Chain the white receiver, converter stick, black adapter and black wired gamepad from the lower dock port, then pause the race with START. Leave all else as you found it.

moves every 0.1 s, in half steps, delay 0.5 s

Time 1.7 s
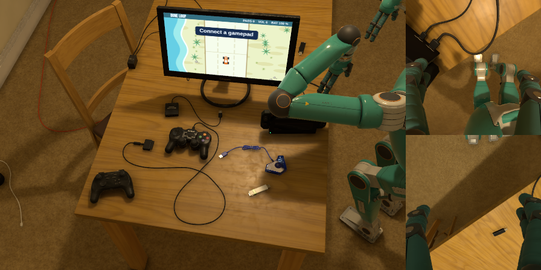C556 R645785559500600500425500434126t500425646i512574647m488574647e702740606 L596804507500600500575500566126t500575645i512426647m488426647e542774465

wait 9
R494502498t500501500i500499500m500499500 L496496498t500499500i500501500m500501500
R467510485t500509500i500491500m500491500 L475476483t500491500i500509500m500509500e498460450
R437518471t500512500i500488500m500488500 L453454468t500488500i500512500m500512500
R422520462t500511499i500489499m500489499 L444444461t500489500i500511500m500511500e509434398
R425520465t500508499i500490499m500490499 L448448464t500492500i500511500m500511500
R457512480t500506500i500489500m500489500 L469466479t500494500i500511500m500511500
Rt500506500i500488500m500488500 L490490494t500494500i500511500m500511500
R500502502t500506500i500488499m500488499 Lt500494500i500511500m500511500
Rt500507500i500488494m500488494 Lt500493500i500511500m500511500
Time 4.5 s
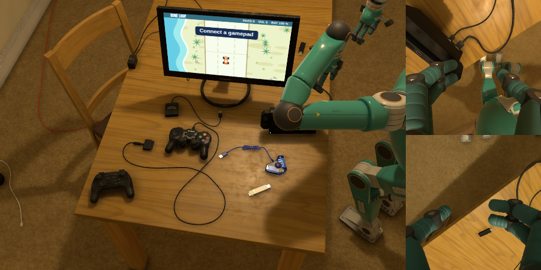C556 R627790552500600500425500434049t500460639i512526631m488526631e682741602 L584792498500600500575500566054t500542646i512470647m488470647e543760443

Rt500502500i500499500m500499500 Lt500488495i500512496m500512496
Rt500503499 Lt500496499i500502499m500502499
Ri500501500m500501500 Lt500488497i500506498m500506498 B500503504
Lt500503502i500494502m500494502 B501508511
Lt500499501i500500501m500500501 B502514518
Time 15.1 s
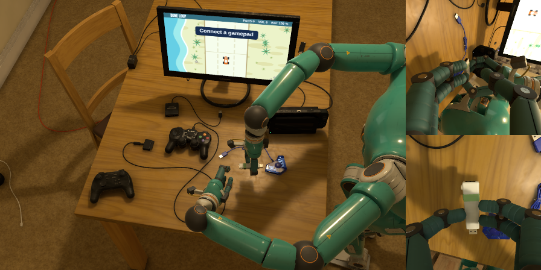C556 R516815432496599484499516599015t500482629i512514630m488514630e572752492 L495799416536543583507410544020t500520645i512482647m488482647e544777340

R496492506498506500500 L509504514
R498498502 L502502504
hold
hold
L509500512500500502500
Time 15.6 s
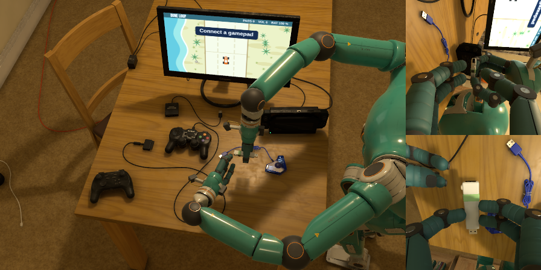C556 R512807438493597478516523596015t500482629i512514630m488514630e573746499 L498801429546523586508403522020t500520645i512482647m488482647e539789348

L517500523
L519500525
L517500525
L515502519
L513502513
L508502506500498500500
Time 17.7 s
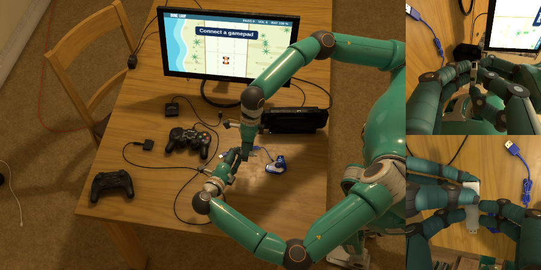C556 R512806438493597478518523596015t500482629i512514630m488514630e573746500 L504802437544524586509403523006t500512646i512489647m488489647e541790346

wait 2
Rt500502500i500499500m500499500
Rt500501500i500499500m500499500
Rt500498500i500502500m500502500
Rt500497500i500503500m500503500
Rt500496500i500504500m500504500
Rt500495499i500506500m500507500
Rt500498499i500505500
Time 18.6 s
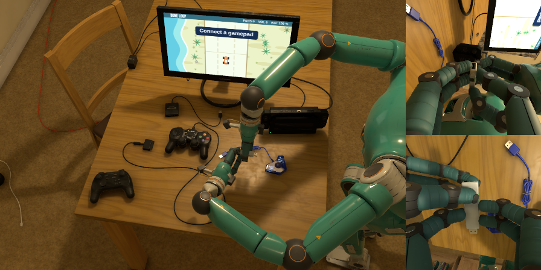C556 R512806438493597478518523596016t500481630i512514630m488514630e573746499 L504802437544524586509403523002t500510644i512490646m488490646e541790346

Ri500504500
hold
hold
R504492502
R510480502
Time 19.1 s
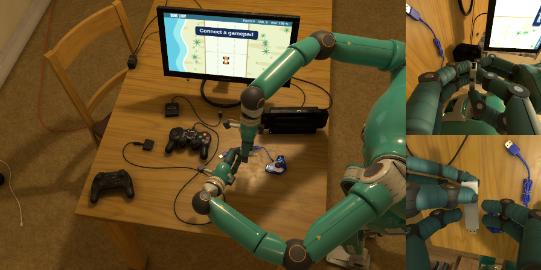C556 R512806438493597478518523596025t500477630i512518630m488519631e573746499 L504802437544524586509403523002t500510644i512490646m488490646e541790346

R514472505
R516470505
R512476503
R506488500
hold
hold
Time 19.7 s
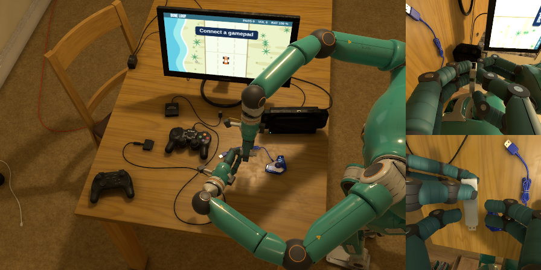C556 R513804438493597478518523596029t500476629i512522630m488522631e573745501 L504802437544524586508403523002t500510644i512490646m488490646e541790346

R506476506500496502500 L499500514490498502500
R516454511502488504500t500497500i500504500m500504500 L501500532478498503500
R542458512510464510500t500489502i500512503m500512503 L502498546468496507500
R568476509517438517500t500486509i500520515m500519515e524456535 L502500554462494506500
R574486509519424519500t500479516i500520515m500520515e526458537 L504502556460494506500
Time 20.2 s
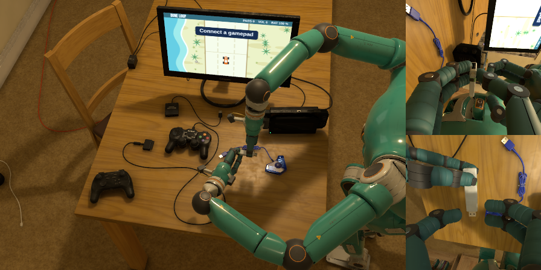C556 R515799439493597478518523596029t500476629i512522630m488522631e575741503 L504802437544524586509403523002t500510644i512490646m488490646e541790346

R572490511519422517500t500485513 L505504558460494508500
R565494515519422515500i500505503 L503506558460492508500
R561496517521420513500 L505506558460492508500
R555496520522420511500e515488527 L508506556460492508500
R549498524520422509500e515490529 L508506556460492508500
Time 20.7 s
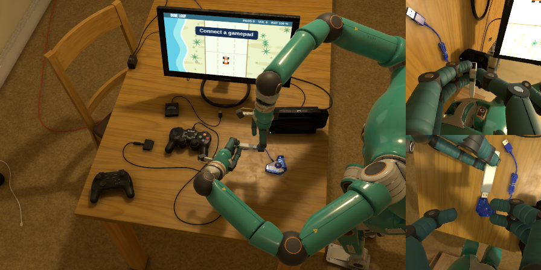C556 R524791441490598482490517598050t500467633i512534637m488534637e578734508 L504803446541544580510411544002t500510644i512490646m488490646e536785351

R547500530518422505500e511498533 L508508556460492508500
R543504534518420503500e506506534 L509508556460494508500
R538506538518420501500e504512536 L512510555460494508500
R534508540516420499500e504514538 L512510555462492510500
R532512543514420497500e506518542 L512510555462492510500
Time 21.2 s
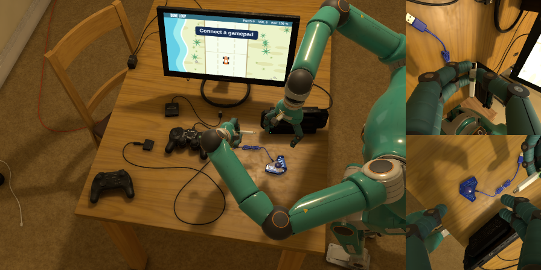C556 R541789446485599492424494565078t500452646i512547646m488547646e583728517 L506805461533573560511434574002t500510644i512490646m488490646e528777367

R530514545514420495500e506522544 L514510555460492508500
R528518551512420495500e506528546 L516512555460492508500
R526522553510420492500e508532550 L516516551464492510500
R526526555508418492500e512536555 L518536539472494509500
R525528557506418492500e516538555 L517554523484496505500t500473484i500524488m500524487
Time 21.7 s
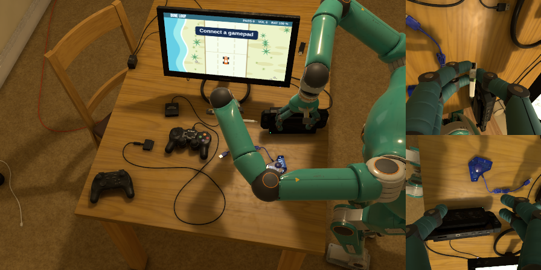C556 R553790455486599497401486492078t500452646i512547646m488547646e585730528 L508808476524593530509468594002t500510644i512490646m488490646e524768392

R523534561504418490500e519540557 L516562509492498502500
R521536561504422490500 L514560503
R518530551502436492500 L512550501
R512522537502454494500 L508534498
R505510518502474498500 L502518498
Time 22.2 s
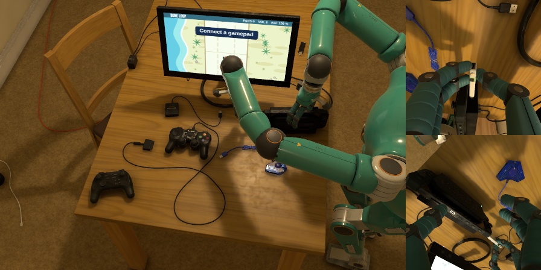C556 R560796470492600499435494425078t500452646i512547646m488547646e588737541 L512814489516599497503502600002t500510644i512490646m488490646e529764422

hold
R500500500 L500500500
hold
R500504500t500503500i500497500m500497500
R498522498t500505500i500496500m500495500
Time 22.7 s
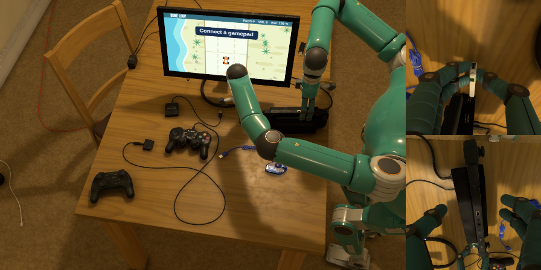C556 R566804484500600499493499400078t500452646i512547646m488547646e593747554 L515828490515599494502506600002t500510644i512490646m488490646e529771423

R496542494t500502500i500497500m500498500
R496546494t500506500i500494500m500494500
R498542496t500499500i500499500m500501500
R500542500i500501500m500501500
R500538500
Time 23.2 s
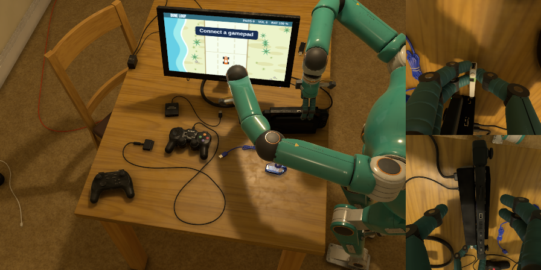C556 R566805485500600500496500400075t500454646i512546646m488546646e593748555 L515829490515599494502506600002t500510644i512490646m488490646e529771423

R500522500t500499500
R500506500500502500500
hold
Rt500503495i500496494m500496494
Rt500505493i500495493m500495493
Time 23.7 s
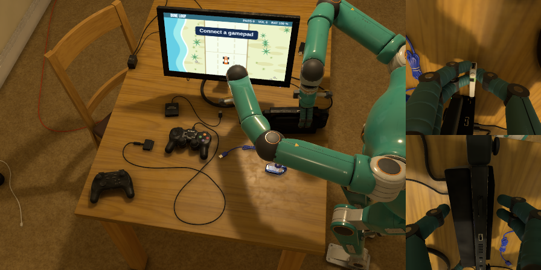C556 R565817484500600500496500400071t500455646i512543646m488543646e590755554 L515829490515599494502506600002t500510644i512490646m488490646e529771423

Rt500505493i500496493m500496493
Rt500504493i500496493m500496493
Rt500503495i500496493m500496493
Ri500495493m500496493
Rt500502498i500495496m500495496
